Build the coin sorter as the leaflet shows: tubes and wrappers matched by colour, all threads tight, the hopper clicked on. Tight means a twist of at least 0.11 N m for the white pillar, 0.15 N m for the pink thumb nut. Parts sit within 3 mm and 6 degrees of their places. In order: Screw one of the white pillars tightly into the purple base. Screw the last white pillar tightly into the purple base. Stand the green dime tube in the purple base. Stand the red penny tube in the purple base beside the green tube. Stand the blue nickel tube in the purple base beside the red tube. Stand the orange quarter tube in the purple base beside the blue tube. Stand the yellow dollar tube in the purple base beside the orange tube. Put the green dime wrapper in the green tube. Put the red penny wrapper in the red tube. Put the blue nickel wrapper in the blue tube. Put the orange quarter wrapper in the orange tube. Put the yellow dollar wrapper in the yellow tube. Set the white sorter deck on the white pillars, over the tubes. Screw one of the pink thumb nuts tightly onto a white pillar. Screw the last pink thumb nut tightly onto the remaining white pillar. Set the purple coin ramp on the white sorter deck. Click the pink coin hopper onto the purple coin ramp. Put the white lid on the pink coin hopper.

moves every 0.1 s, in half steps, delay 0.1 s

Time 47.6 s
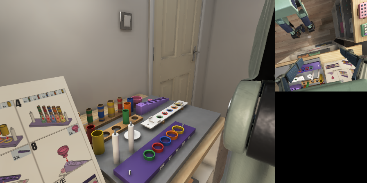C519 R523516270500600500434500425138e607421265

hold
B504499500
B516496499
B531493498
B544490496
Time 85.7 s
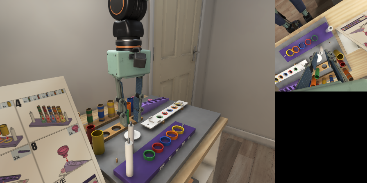C519 R496555348500600500417500445032e553433303

R500544500502500501500
R500528500502500501483
hold
R500502500
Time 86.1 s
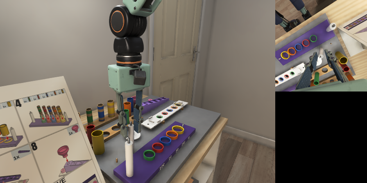C519 R496563348500600501417500445030e548436304

hold
hold
hold
R500500500500500500496
hold
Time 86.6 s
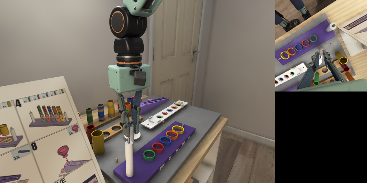C519 R496563348500600501417500445017e548436304

hold
R500484500
R503468502
R512464507500488500500
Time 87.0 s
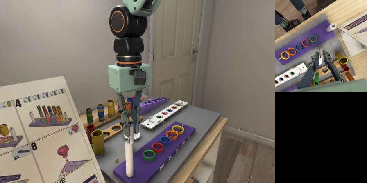C519 R496562348500600501417500445017e549436304

R524468514500472500500
R539474525500444500500
R552480531498418499500
R557486534498404499500
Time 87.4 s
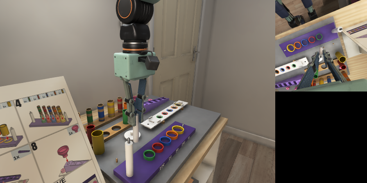C519 R501555351499600501432500427017e556431306

R557488534500400500500e540484524
R557490536500398500500
R556494535501400498500
R557496536501398498500
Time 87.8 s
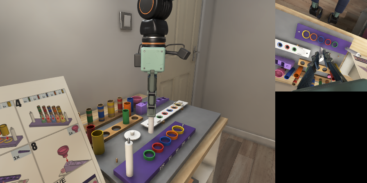C519 R513552358499600500498500400017e565427312

R558496535501398498500
R557498534501400498500
R556500535500398500500
R554500534498398499500
